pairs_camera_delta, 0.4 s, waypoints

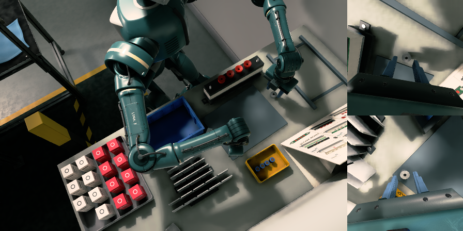R 223 120 984, 13 37 92, 1 -93 37, 41. L 406 -101 1045, 13 36 93, 66 66 -35, 42. Base. Camera 1028, -13 -36 -92

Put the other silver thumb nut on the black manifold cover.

R: position x=+4 y=+11 z=+26 | L: position x=+7 y=+14 z=+31 rotation rx=-0.3 ry=+0.2 rz=-0.3 | base forward=+0 left=+0 turn_left=+0.0
